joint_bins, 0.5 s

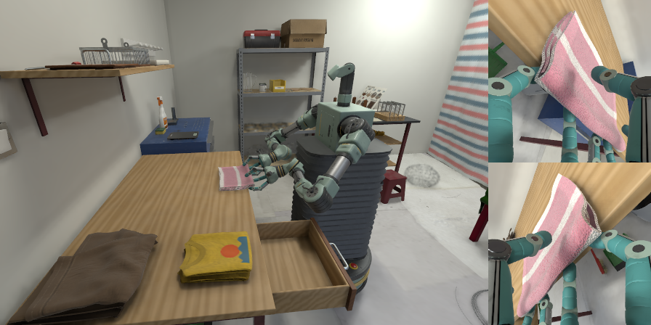R joints 51 29 -88 127 18 -110 -61, 520 -62 798, 93 12 -34, -34 -4 -94, 45, tips 0 -32 145, 26 16 145, -24 14 145. L joints 48 34 -84 130 15 -106 -65, 519 94 799, 93 -11 -34, 34 -4 94, 57, tips 0 37 146, 31 -19 146, -32 -18 146. Torso joints 251. Base. Camera 648 1193 1379, -8 -92 -39, -100 10 -1

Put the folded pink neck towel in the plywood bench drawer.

132 128 130 126 131 132 126 60 128 130 129 129 128 130 127 129 130 132 128 130 125 132 131 126 76 128 123 128 124 130 128 132 130 128 128 128 128 128
